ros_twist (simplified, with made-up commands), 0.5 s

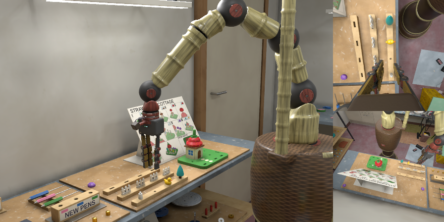R 334 501 140, 0 -1 -100, -98 -21 0, 32. Base. Camera -771 1320 645, 76 -61 -21, -63 -78 -1

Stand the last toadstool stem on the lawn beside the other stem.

twist: {linear: {x: -0.052, y: 0.139, z: -0.087}, angular: {x: 0.00, y: 0.00, z: 0.00}}
gripper: {position: 0.032}
cmd_vel: {linear: {x: 0.000, y: 0.000}, angular: {z: 0.000}}
